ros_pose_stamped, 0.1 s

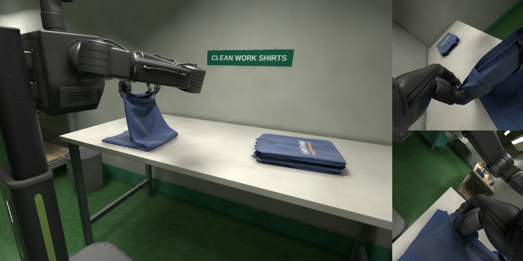R 343 76 251, -2 6 -100, -22 97 6, 0, tips 13 36 102, 17 48 105, 3 49 105, -11 45 103, -23 46 91. L 551 127 251, -2 6 -100, -27 96 6, 5, tips 14 -33 103, 17 -51 105, 3 -50 104, -11 -46 102, -24 -47 92. Base. Camera -257 -819 408, 75 59 -30, 62 -79 1
right_pose: {position: {x: 0.3430, y: 0.0759, z: 0.2512}, orientation: {x: 0.113, y: -0.993, z: -0.030, w: 0.005}}
right_gripper: {position: 0.0004}
right_thumb: {thumb_x: 0.0130, thumb_y: 0.0357, thumb_z: 0.1024}
right_index: {index_x: 0.0175, index_y: 0.0483, index_z: 0.1048}
right_middle: {middle_x: 0.0029, middle_y: 0.0491, middle_z: 0.1045}
right_ring: {ring_x: -0.0108, ring_y: 0.0449, ring_z: 0.1026}
right_little: {little_x: -0.0228, little_y: 0.0461, little_z: 0.0914}
left_pose: {position: {x: 0.5511, y: 0.1268, z: 0.2515}, orientation: {x: 0.135, y: -0.990, z: -0.032, w: 0.004}}
left_gripper: {position: 0.0048}
left_thumb: {thumb_x: 0.0136, thumb_y: -0.0329, thumb_z: 0.1032}
left_index: {index_x: 0.0171, index_y: -0.0509, index_z: 0.1052}
left_middle: {middle_x: 0.0030, middle_y: -0.0498, middle_z: 0.1044}
left_ring: {ring_x: -0.0109, ring_y: -0.0458, ring_z: 0.1023}
left_little: {little_x: -0.0236, little_y: -0.0470, little_z: 0.0920}
base: {forward: 0.0000, left: 0.0000, turn_left: 0.000}

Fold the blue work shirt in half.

right_pose: {position: {x: 0.3391, y: 0.0871, z: 0.2431}, orientation: {x: 0.109, y: -0.994, z: -0.018, w: 0.002}}
right_gripper: {position: 0.0000}
right_thumb: {thumb_x: 0.0148, thumb_y: 0.0476, thumb_z: 0.0974}
right_index: {index_x: 0.0170, index_y: 0.0403, index_z: 0.1018}
right_middle: {middle_x: 0.0032, middle_y: 0.0451, middle_z: 0.1030}
right_ring: {ring_x: -0.0108, ring_y: 0.0446, ring_z: 0.1025}
right_little: {little_x: -0.0226, little_y: 0.0460, little_z: 0.0914}
left_pose: {position: {x: 0.5489, y: 0.1392, z: 0.2430}, orientation: {x: 0.143, y: -0.989, z: -0.020, w: 0.002}}
left_gripper: {position: 0.0000}
left_thumb: {thumb_x: 0.0148, thumb_y: -0.0462, thumb_z: 0.0979}
left_index: {index_x: 0.0168, index_y: -0.0404, index_z: 0.1014}
left_middle: {middle_x: 0.0033, middle_y: -0.0458, middle_z: 0.1027}
left_ring: {ring_x: -0.0107, ring_y: -0.0453, ring_z: 0.1017}
base: {forward: 0.0001, left: -0.0001, turn_left: 0.000}
